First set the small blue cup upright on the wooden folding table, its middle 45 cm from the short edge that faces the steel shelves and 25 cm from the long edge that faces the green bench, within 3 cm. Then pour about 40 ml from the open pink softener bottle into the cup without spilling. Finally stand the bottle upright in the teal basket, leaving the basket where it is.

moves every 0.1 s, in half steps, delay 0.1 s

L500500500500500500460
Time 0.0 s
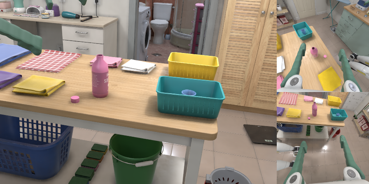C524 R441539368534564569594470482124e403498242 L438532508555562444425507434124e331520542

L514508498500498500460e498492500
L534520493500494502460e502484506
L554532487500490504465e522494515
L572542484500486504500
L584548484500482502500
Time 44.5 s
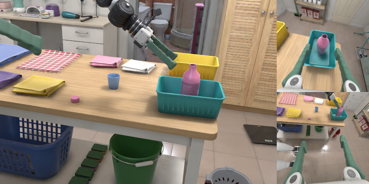C524 R441539368534564569594470482124e403498242 L537576487578561486483500401092e421510547

hold
hold
hold
hold
hold
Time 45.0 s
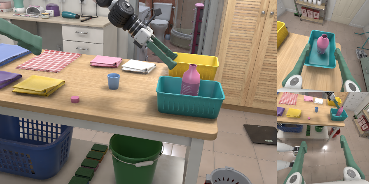C524 R441539368534564569594470482124e403498242 L537576487578561486483500401092e421510547

hold
hold
hold
hold
hold
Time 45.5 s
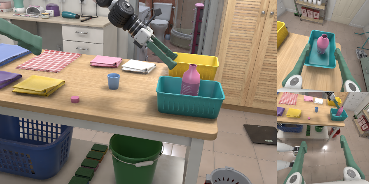C524 R441539368534564569594470482124e403498242 L537576487578561486483500401092e421510547

done
